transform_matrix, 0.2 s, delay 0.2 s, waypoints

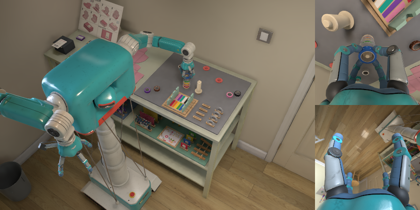R 316 -385 509, 0 0 -100, 0 100 0, 126, tips 0 -73 123, 72 0 123, 0 72 123, -72 0 123. L 214 586 120, 0 0 -100, 2 -100 0, 35, tips 0 25 122, 25 0 122, 0 -24 122, -24 0 122. Base. Camera 913 -646 1443, -40 52 -75, 81 58 -3
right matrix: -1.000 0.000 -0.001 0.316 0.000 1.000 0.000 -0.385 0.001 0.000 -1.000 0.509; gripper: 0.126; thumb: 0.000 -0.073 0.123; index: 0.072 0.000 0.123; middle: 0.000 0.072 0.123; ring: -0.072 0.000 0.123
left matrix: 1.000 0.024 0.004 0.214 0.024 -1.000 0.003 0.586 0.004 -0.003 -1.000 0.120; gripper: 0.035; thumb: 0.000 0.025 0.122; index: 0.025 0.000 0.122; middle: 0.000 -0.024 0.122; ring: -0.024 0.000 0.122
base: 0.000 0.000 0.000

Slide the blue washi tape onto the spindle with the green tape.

right matrix: -1.000 0.000 0.000 0.316 0.000 1.000 0.001 -0.385 0.000 0.001 -1.000 0.509
left matrix: 1.000 0.029 0.010 0.215 0.029 -1.000 -0.002 0.585 0.010 0.002 -1.000 0.109; gripper: 0.036; thumb: 0.000 0.027 0.122; index: 0.026 0.000 0.122; middle: 0.000 -0.025 0.122; ring: -0.026 0.000 0.122
base: 0.000 0.000 0.001
